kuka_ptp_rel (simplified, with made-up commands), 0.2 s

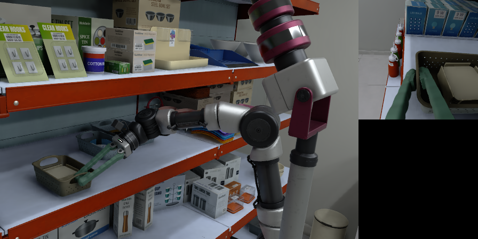R joints -26 8 -6 97 65 59 70, 477 375 1270, 12 87 -48, 96 3 29, 1. Torso joints 139. Camera -253 906 1691, 59 -77 -26, -78 -62 8

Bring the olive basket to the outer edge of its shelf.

PTP_REL {A1 0.17, A2 0.20, A3 0.20, A4 0.89, A5 1.03, A6 -0.44, A7 -1.29}
GRIP(13.0)
